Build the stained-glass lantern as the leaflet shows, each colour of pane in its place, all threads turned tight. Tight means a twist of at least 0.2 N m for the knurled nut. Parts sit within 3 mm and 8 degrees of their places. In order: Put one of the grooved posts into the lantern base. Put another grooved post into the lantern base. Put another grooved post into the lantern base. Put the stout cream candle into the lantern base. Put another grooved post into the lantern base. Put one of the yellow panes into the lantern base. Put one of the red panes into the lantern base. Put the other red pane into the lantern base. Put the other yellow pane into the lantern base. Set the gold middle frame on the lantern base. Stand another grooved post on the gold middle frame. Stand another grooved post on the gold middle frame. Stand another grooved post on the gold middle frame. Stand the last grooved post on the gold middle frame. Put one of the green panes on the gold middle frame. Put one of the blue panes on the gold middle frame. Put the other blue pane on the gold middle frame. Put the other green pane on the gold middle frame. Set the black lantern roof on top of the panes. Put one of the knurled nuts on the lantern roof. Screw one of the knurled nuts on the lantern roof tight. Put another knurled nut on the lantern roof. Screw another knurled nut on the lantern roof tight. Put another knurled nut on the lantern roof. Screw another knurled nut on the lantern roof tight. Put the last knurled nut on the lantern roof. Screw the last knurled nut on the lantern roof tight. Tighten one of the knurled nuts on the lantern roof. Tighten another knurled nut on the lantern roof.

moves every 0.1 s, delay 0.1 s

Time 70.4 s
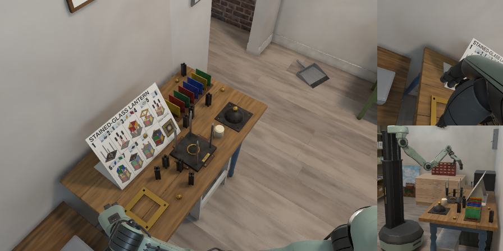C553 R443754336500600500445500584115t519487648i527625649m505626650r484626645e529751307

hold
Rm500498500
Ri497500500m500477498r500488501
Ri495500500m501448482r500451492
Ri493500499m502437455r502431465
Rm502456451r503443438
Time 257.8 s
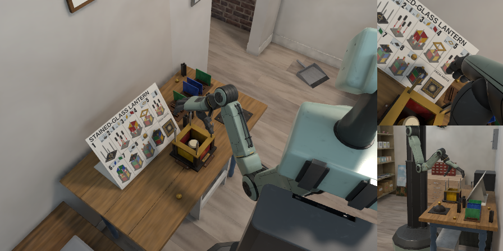C553 R507758457498600498418500558115t519465635i527647634m505647635r484648631e566746378

Rt502508506i496491508m499458504r499472507
Rt502515509i494485511m501422482r500426496
Rt498518510i494484510m502425460r502413465
Rt501514507i497487506m502455455r503439447
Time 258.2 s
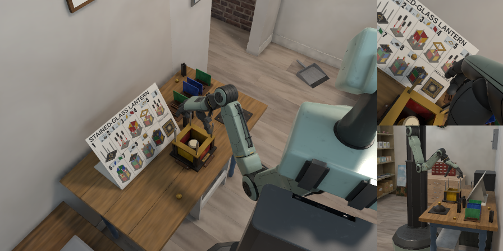C553 R507758457498600498418500558113t521476643i522635644m506580628r483589634e566746378

hold
Rt500503501
Rm501499496r500499492
Rt499502500i500498500
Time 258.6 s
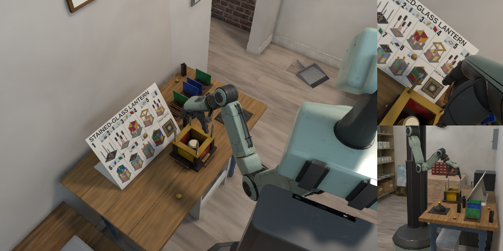C553 R507758457498600498418500558081t520487648i520621650m507553591r486549585e566746378

R500499499t500505501i500495500r500500496
R500499498t500508501i500493500
R499498496t499509501i499494499
R499496494501501501500t499510500
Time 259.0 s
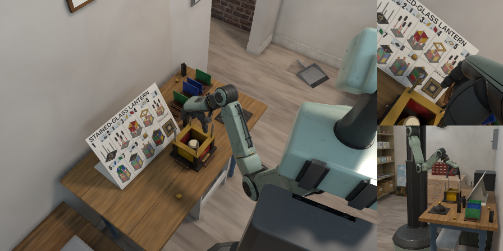C553 R507758456498600498418500558069t520494649i520612651m508553590r486549580e566746378

R498495492t500510500i500495499
R498494490501501501500t500510500i500493500
R497492488501501501500t500510500i500491500
R497491486501501502500t500511500i500490500
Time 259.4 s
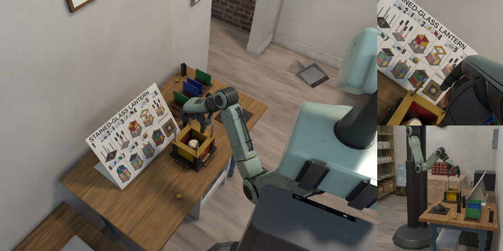C553 R506756453496600500419497559053t519507649i519604650m508553590r486549580e566747375

R497490483502502502500t500510500i500490500
R496489481502502502500t500510500i500490500
R496488481502502502500t500509500i500494500
R496489481t500508500i500494500
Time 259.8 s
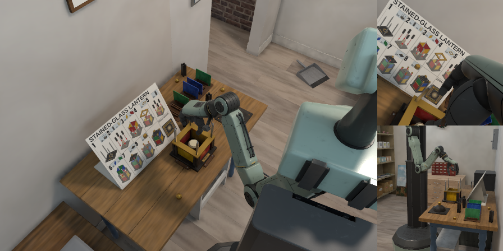C553 R505751445493600503421493561033t519520649i519591650m508553590r486549580e567749370

R496489480501501502500t500503500i500495500
R496488481502502502500t500503500
R496488481502502502500t501504499i501494499m500500499r500500499
R495488480502502502500t500502500i500499500m499500500r501500500
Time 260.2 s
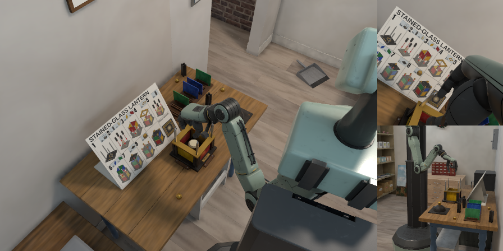C553 R503745437490599506423489563025t519526649i520586650m508553589r486549580e568750365

R496489481502502502500
R496489482502502501500m500500501
R496490483501501501500
R496491485501501502500r499500500
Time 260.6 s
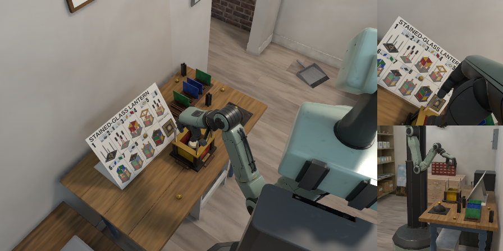C553 R501740428488599510426485565023t519527649i520585650m508552590r487549580e569751361

R497492487
R498493488501501501500
R498494490501501501500
R498494491501501501500
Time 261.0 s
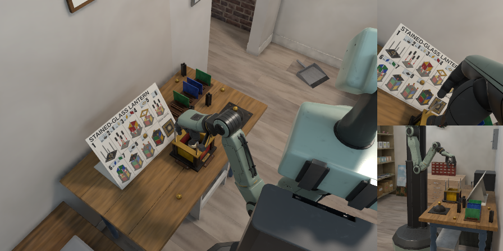C553 R500737423486598512427482566023t519527649i520585650m508552590r486549580e569752358

R498496493
R499497495
R499498496500500500500
hold
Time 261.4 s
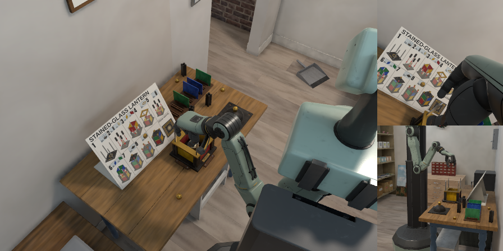C553 R499735420486598513428481566023t519527649i520585650m508552590r486549580e569752357

R500499499
hold
hold
hold
B500500497
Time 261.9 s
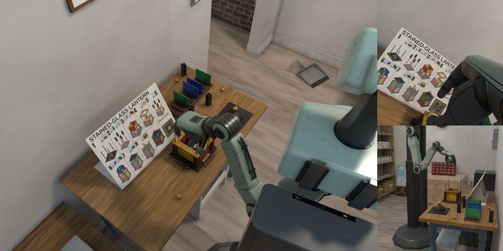C553 R499735419486598513428481566023t519527649i520585650m508552590r486549580e569752357

B500500488
B500500474
R501500501 B500500462
B500500453
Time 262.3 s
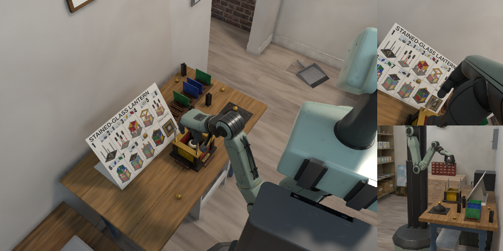C553 R504735423487598514431481570023t519527649i520585650m508552590r486549580e570752357

R501500500500501501500 B500500446
R501500500 B500500443
B500500445
B500500449
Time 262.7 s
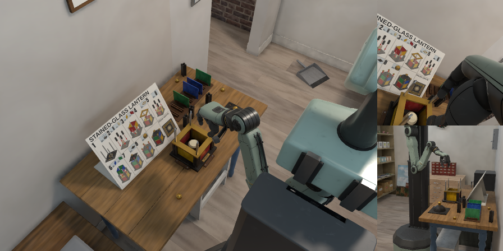C553 R522735434488598516445480581023t519527649i520585650m508552590r486549580e575752357

B500500457
B500500467
R499500499 B500500479
hold
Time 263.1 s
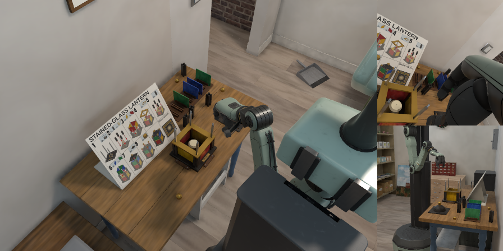C553 R535735439490598517455480587023t519527649i520585650m508552590r486549580e580752356

R499500500 B503500501
B509500504
B515500505
B520500506
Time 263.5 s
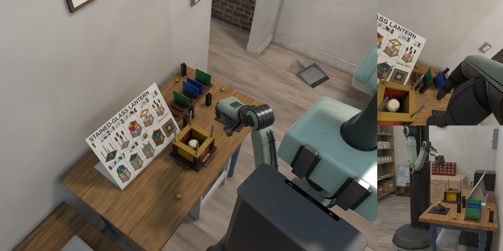C553 R536735441491598518455480587023t519527649i520585650m508552590r486549580e581752357

R502500501500499500500 B525500508
B530500509
B535500511
B540501512
